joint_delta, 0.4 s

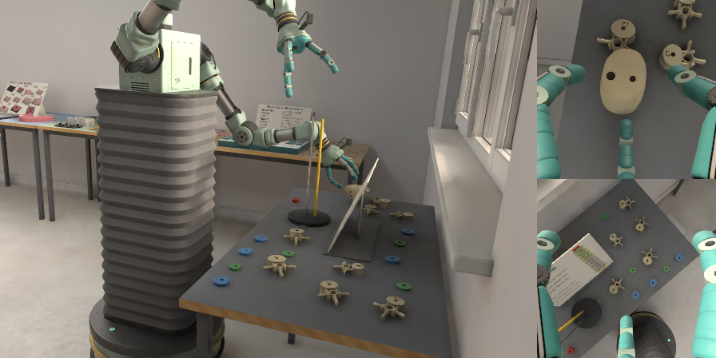R joints 130 30 -125 92 116 -95 -117, 619 -280 493, 44 -36 -82, -87 -40 -29, 142, tips 0 -82 147, 71 41 147, -71 41 147. L joints 31 7 -4 74 23 -72 148, 694 269 101, 68 6 -73, 44 -83 34, 89, tips 0 56 147, 49 -28 147, -39 -23 147. Torso joints 447. Base. Camera 908 -1460 523, -29 92 -25, 95 31 5

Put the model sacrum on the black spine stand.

R500500500499500500500500t500500500i500500500m500500500 L513498491415458585497501t500501500i500500500m499500500 B500500500
